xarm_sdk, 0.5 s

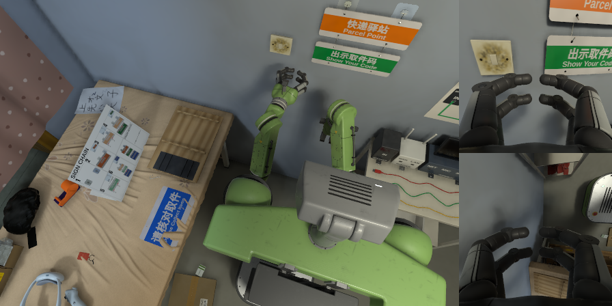R 559 -12 331, 26 0 -96, -96 1 -26, 13, tips 18 -16 131, 18 13 130, -18 13 130, -18 -13 130. L 634 178 560, 99 -16 0, -16 -99 -1, 10, tips 18 13 130, 18 -13 130, -18 -13 130, -18 14 131. Base. Camera -121 125 1416, 38 20 -90, 32 -94 -7
right.set_servo_cartesian([559.4, -12.1, 330.6, -164.6, 0.0, -90.4])
right.set_gripper_position(88)
right.move_thumb(18.4, -16.3, 130.5)
right.move_index(18.4, 12.8, 130.0)
right.move_middle(-18.4, 12.5, 130.3)
right.move_ring(-18.4, -12.8, 130.1)
left.set_servo_cartesian([634.2, 178.3, 559.9, -120.0, -89.6, -68.9])
left.set_gripper_position(67)
left.move_thumb(18.4, 13.0, 130.2)
left.move_index(18.4, -12.9, 130.4)
left.move_middle(-18.4, -13.0, 130.3)
left.move_ring(-18.4, 13.8, 130.8)
base.move(0.0, 0.0, 0.0)

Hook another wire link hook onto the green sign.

right.set_servo_cartesian([559.0, -11.6, 331.1, -164.7, 0.0, -90.4])
right.set_gripper_position(68)
right.move_thumb(18.4, -12.8, 130.4)
right.move_index(18.4, 13.6, 130.1)
right.move_middle(-18.4, 13.0, 130.5)
right.move_ring(-18.4, -13.3, 130.3)
left.set_servo_cartesian([634.0, 178.3, 560.0, -121.5, -89.6, -67.4])
left.move_index(18.4, -13.5, 130.4)
left.move_middle(-18.4, -13.4, 130.3)
left.move_ring(-18.4, 13.6, 130.7)
base.move(3.2, -0.5, 1.0)
